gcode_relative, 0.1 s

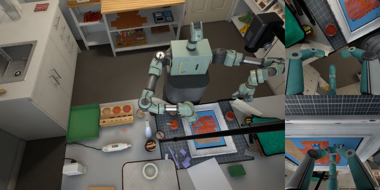R 418 24 43, -3 35 -94, -91 38 17, 1, tips 0 -8 146, 6 1 146, -10 7 147. L 331 328 220, 0 0 -100, 10 -100 0, 44, tips 0 30 133, 26 -15 133, -26 -15 133. Base. Camera 950 -287 1280, -53 -5 -84, 0 100 -7

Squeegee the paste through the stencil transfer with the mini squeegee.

T1 G91 G1 X-0.1 Y1.4 Z6.2 A0.0 B0.0 C0.0 S8.7
T2 G91 G1 X0.0 Y0.0 Z0.0 A0.0 B0.0 C0.0 S44.3
